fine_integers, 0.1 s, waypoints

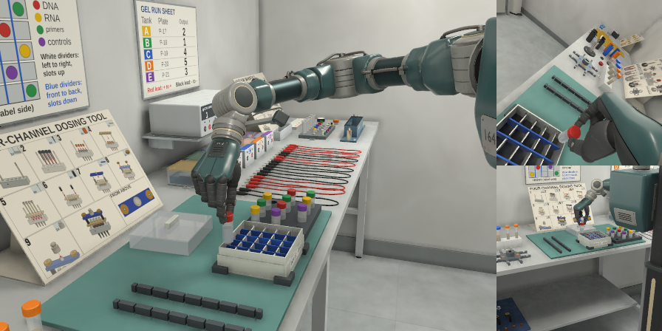R 513 -137 126, -2 1 -100, 29 96 1, 9, tips 15 29 125, 15 60 126, 7 45 63, -10 42 56, -22 42 51. Camera 420 603 439, 6 -96 -28, -100 -6 -2
51329,-13671,12597,-4548,-30863,-179,881,1528,2875,12454,1548,6000,12583,693,4510,6287,-1042,4233,5595,-2176,4152,5114

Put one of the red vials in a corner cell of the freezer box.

51355,-13687,12422,-4560,-30875,-142,0,1624,4140,12082,1750,4701,12168,686,4455,6343,-1065,4261,5557,-2092,4038,5245
